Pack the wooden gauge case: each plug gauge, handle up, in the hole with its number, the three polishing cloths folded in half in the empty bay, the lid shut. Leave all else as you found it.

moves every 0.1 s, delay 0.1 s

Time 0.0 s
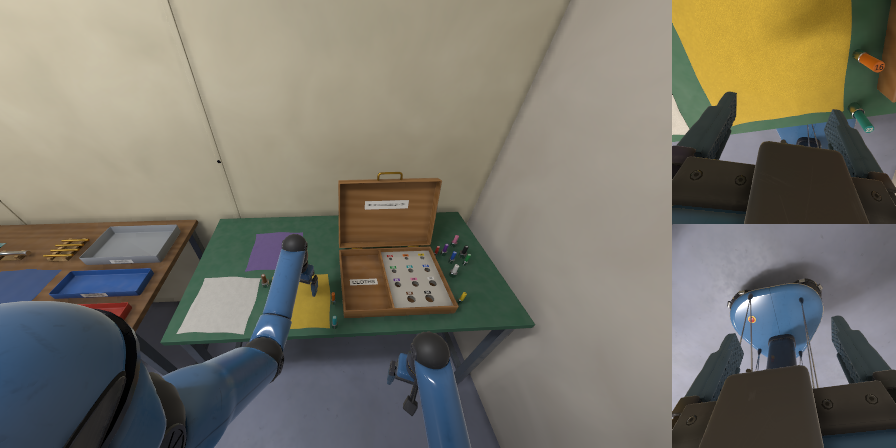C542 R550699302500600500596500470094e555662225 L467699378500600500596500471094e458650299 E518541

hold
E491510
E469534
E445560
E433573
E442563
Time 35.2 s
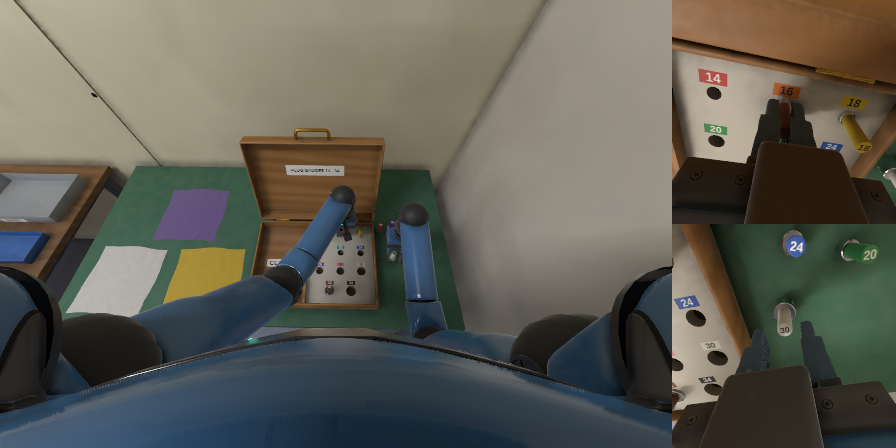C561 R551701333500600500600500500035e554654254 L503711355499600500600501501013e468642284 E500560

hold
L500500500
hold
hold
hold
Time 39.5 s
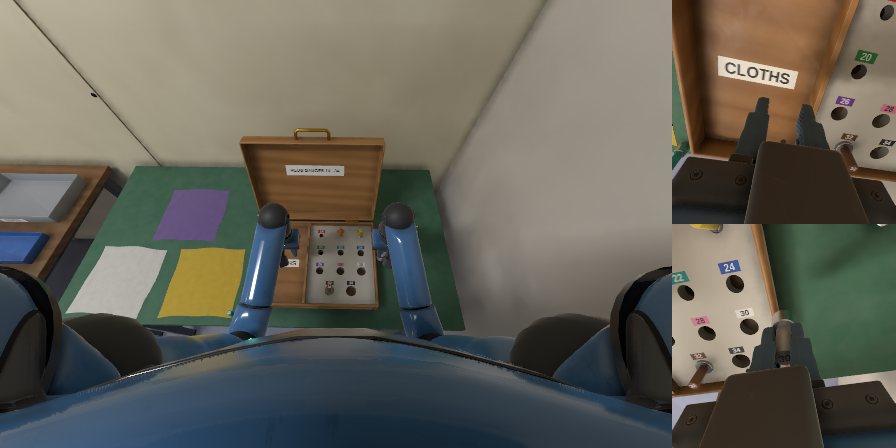C562 R534691324500600501600500501016e552655249 L453695323501600501600499501032e446655245 E500560

R478500490 L460500476
R478502490 L460500476
R480505490 L460500476500500501503
R484512492 L460501476
R490518495 L460500477
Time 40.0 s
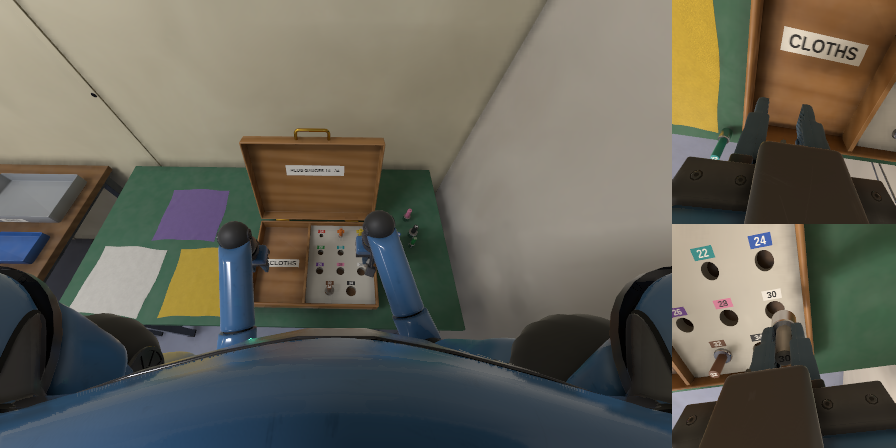C562 R524693319500600500600500501016e552655247 L433695311500600501600500501032e448655233 E500560

R495519498 L464500479
R499517500 L469500482
R500513500 L476500486
R500509500 L483500491
R500504499 L491500496499500500500
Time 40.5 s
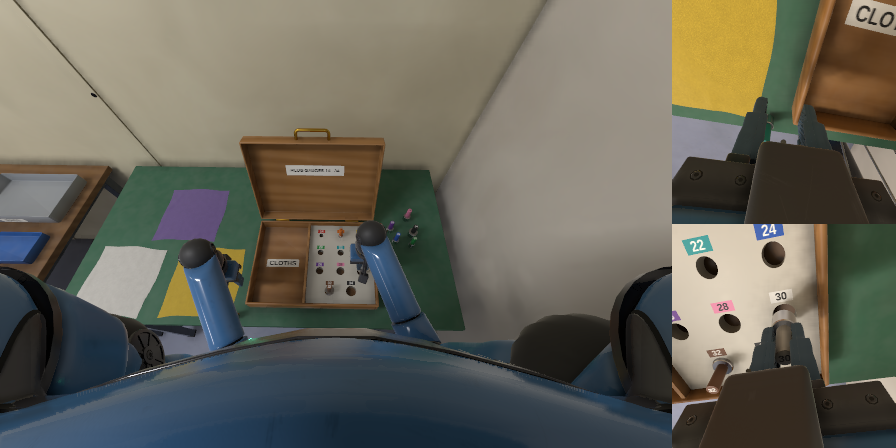C562 R522703318500600500600500501016e553655245 L416695300500600501600500501035e452654230 E500560

hold
R500499500
L500500500
hold
R501500500
R501501500
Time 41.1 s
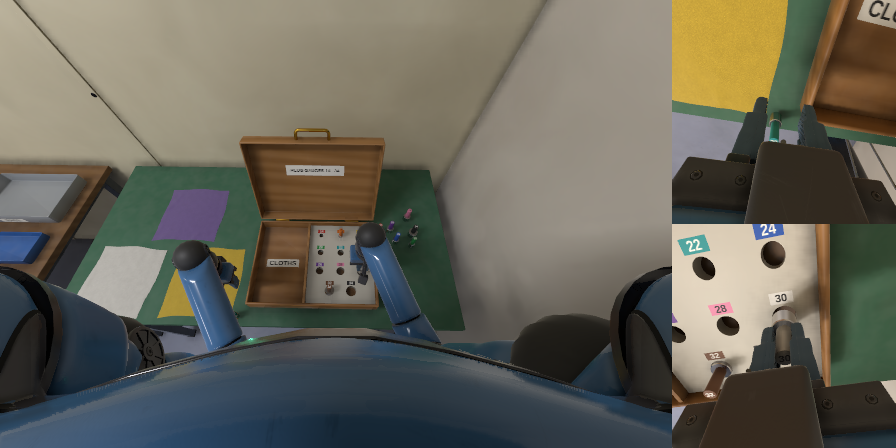C562 R522703318500600500600500501016e553655245 L415695300500600500600500501035e452654231 E500560

R501502500
R500503500
R500504500
R500504499
R500504499
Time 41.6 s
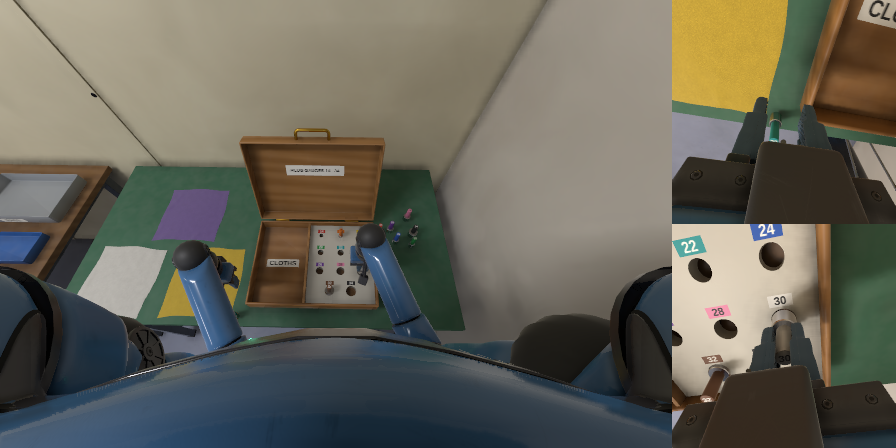C562 R522705318500600500600500501016e553655245 L415695300500600500600500501035e452654231 E500560

R500505500
R500505500
R500504500
R500504500
R500505500
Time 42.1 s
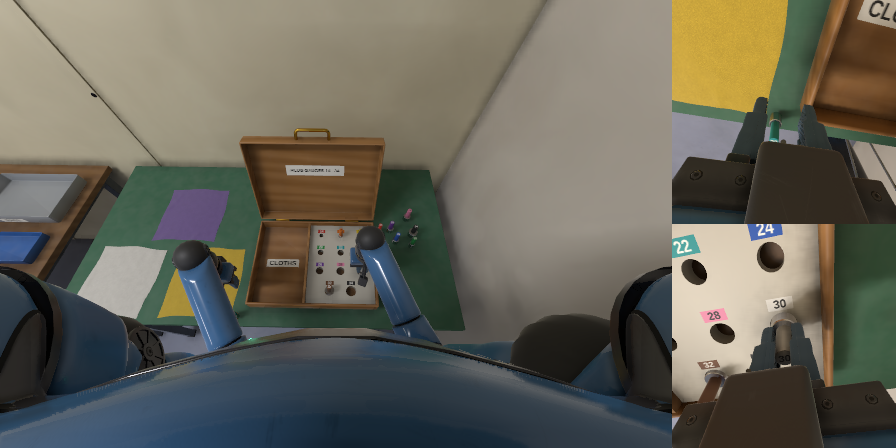C562 R522709318500600500600500501016e553655245 L415695300500600500600500501035e452654231 E500560

R500505500
R500504500
R500504500
R500504500
R500499500
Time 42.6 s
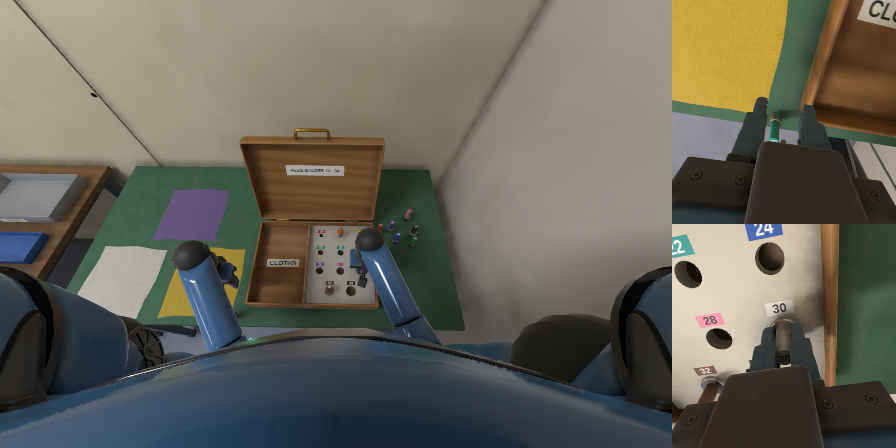C562 R522711319500600500600500501016e553655245 L415695300500600500600500501035e452654231 E500560

hold
hold
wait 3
R500500500500500500515
hold
hold
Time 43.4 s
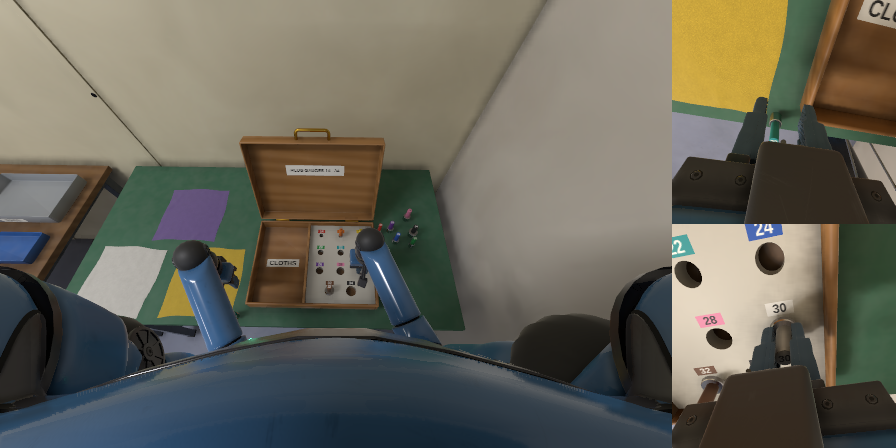C562 R522711319500600500600500501016e553655245 L415695300500600500600500501035e452654231 E500560

hold
hold
hold
hold
hold
R500492500
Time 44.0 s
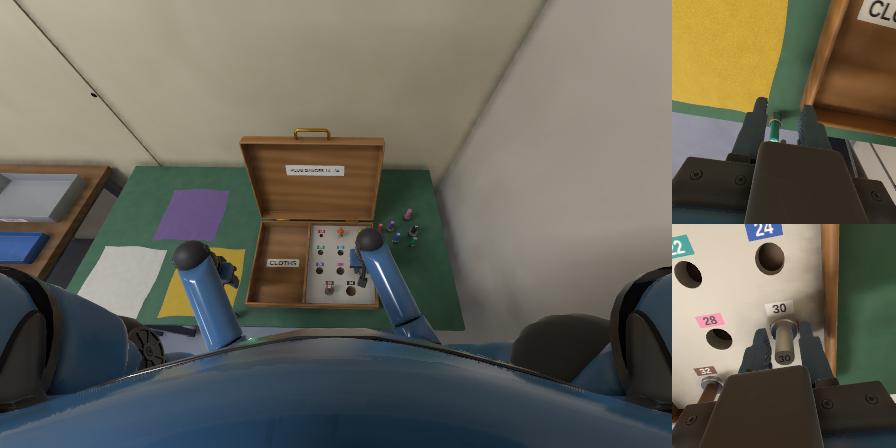C562 R522711319500600500600500501031e553655245 L415695300500600500600500501035e452654231 E500560

R500484500
R500475501
R503469503
R514472512
R524480522
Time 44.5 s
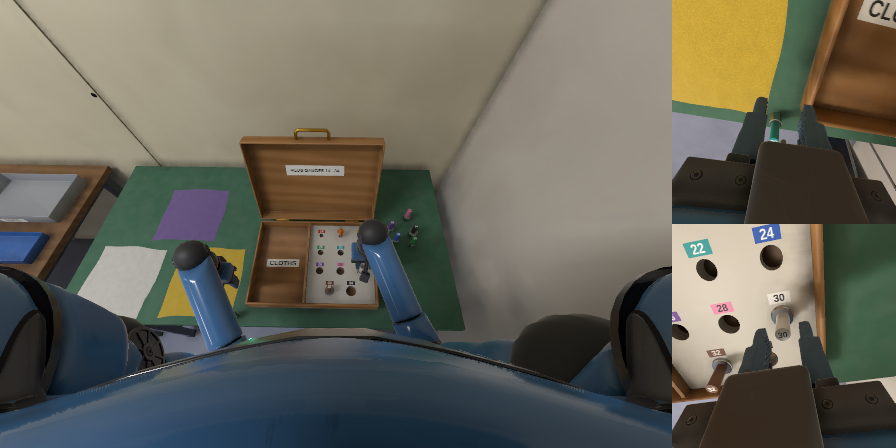C562 R526696322500600501600500501031e552655247 L415695300500600500600500501035e452654231 E500560

R531489529
R534497531
R535500532
R535500533
R535499532
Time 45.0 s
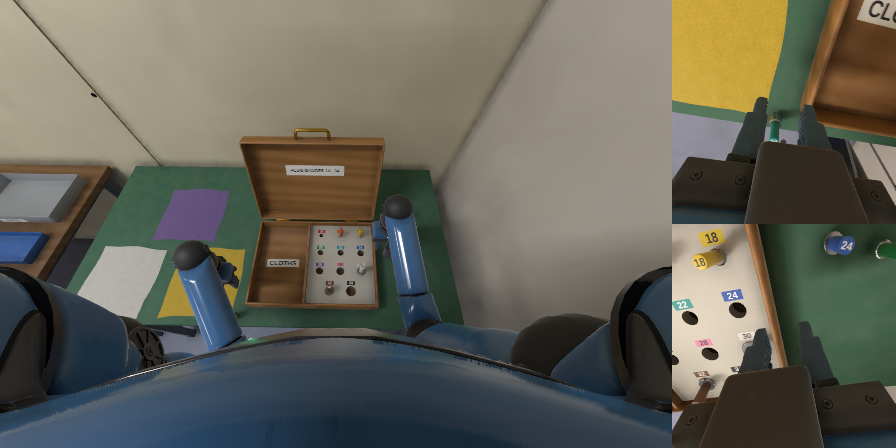C562 R545695340499600500600501501031e552653260 L415695300500600500600500501035e452654231 E500560

R534500531
R530505527
R524510522
R513513512
R504514504
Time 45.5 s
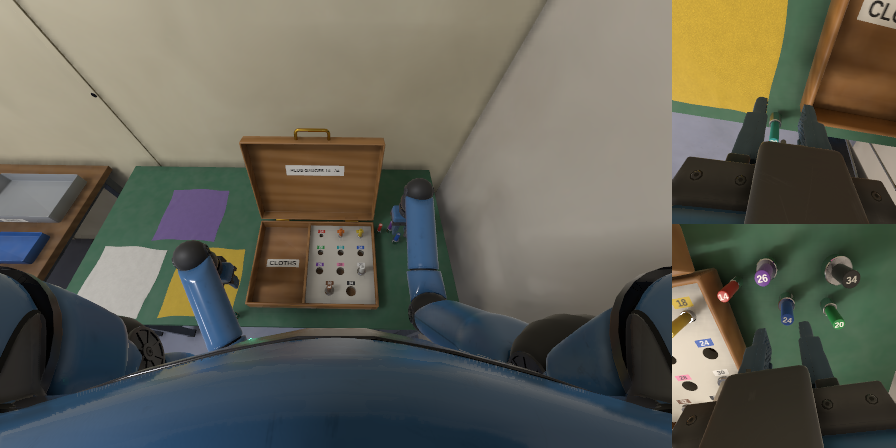C562 R557700351500600500600500501031e555650272 L415695300500600500600500501035e451654231 E500560

R500509500
hold
R499500499
hold
hold
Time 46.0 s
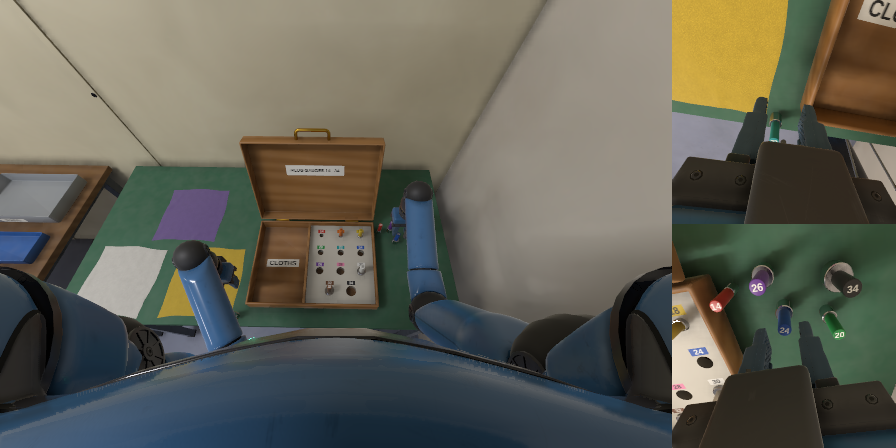C562 R557701351500600500600500501031e555650272 L415695300500600500600500501035e452654231 E500560

R500503500
R500506500499501500500
R500509499
R500511500
R500513500
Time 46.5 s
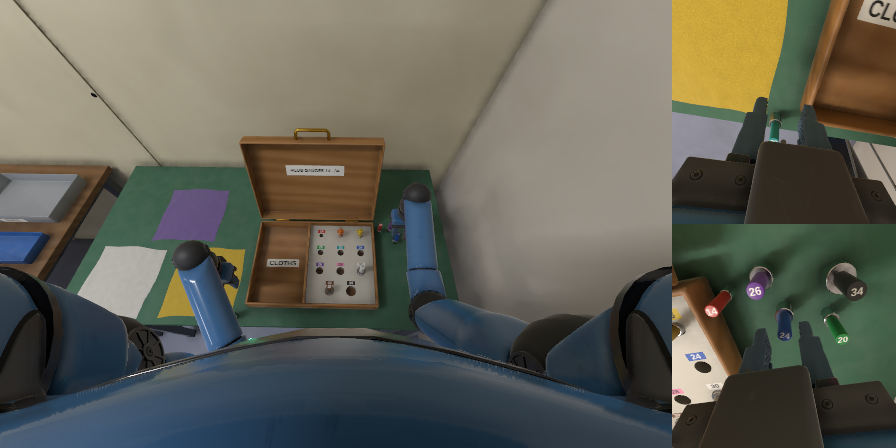C562 R557705351500600499600500500031e555650272 L415695300500600500600500501035e452654231 E500560

R500512500
R500512499
R500512499
R500510500
R500507500
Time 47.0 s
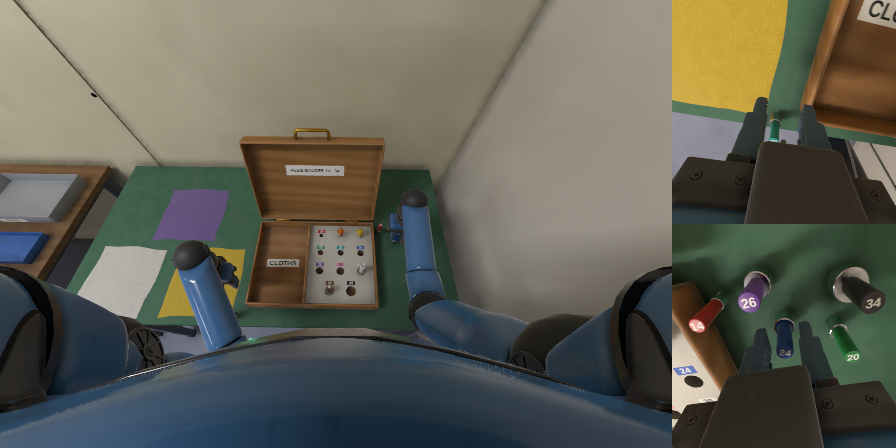C562 R557712351500600499600500500031e555650272 L415695300500600500600500501035e452654231 E500560

R500504500
hold
hold
R500499500500500500469
hold
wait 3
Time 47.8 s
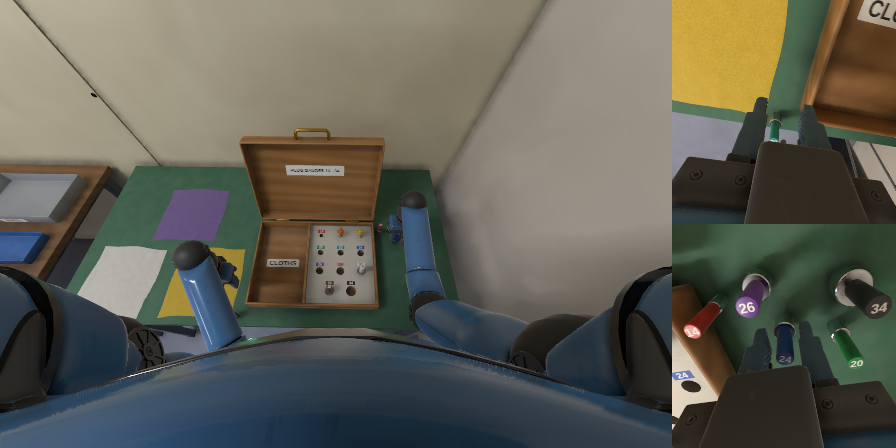C562 R557713351500600499600500500020e555650272 L415695300500600500600500501035e452654231 E500560

hold
hold
hold
R500493500
R500484500
R500474500
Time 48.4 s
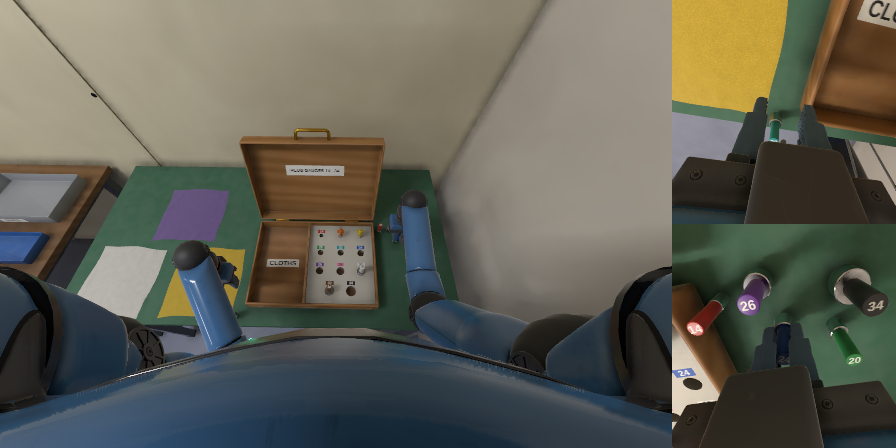C562 R557708351500600499600500500015e555650271 L415695300500600500600500501035e452654231 E500560

R498466499
R493461497501499500500
R485462494
R472476488
R461491483
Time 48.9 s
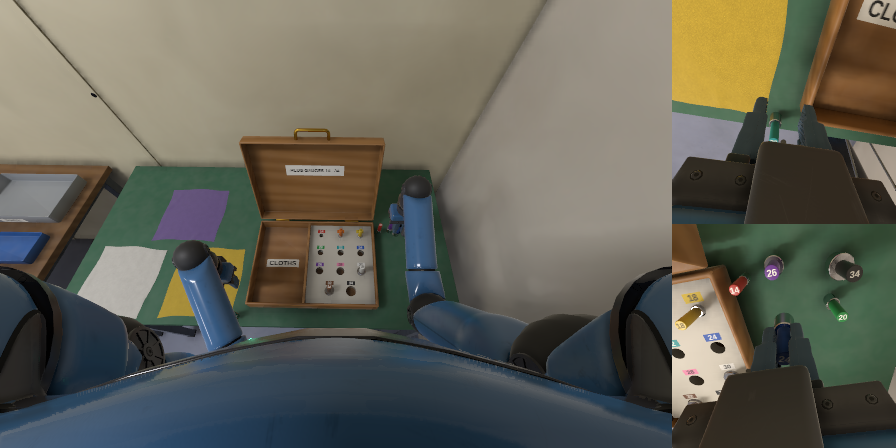C562 R548691347500600501600500501015e553651270 L415695300500600500600500501035e451654231 E500560

R456498481
R455499481
R456502482
R458506482
R471517487
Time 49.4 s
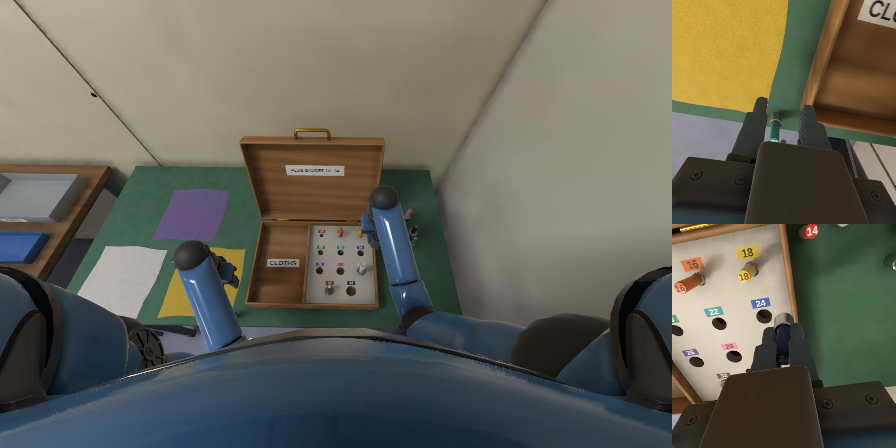C562 R526692338500600500600500501015e548653263 L415695300500600500600500501035e452654231 E500560

R485526494
R494525498
R498518499500500500500
R500510500
hold
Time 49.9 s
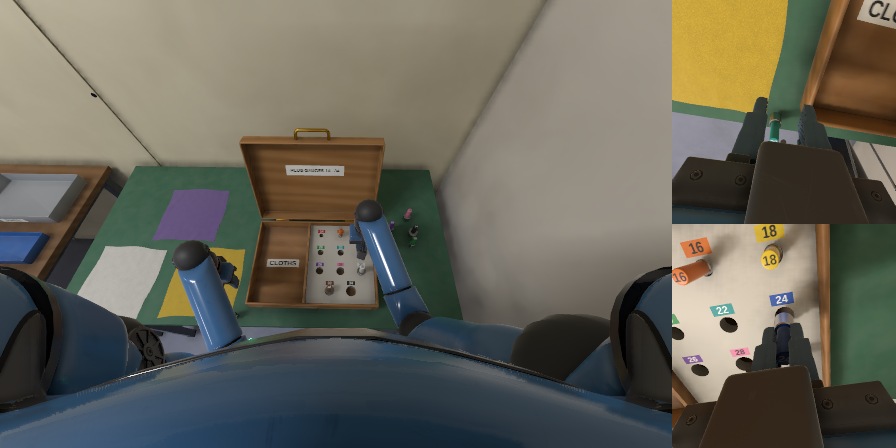C562 R522703336500600500600500501015e547653261 L415695300500600500600500501035e452654231 E500560

hold
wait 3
R501500500
R501501500
R501502499
R500503499
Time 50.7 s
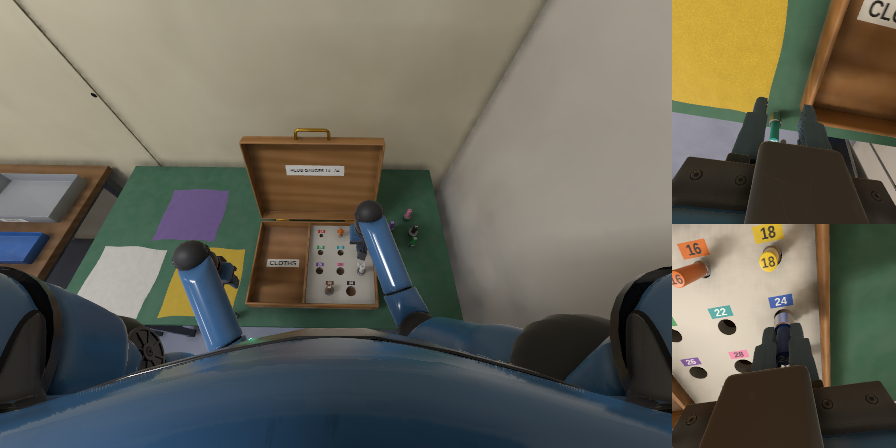C562 R522704336500600500600500501015e548653261 L415695300500600500600500501035e452654231 E500560

R500504500
R500504500
R500504500
R500505500
R500505500
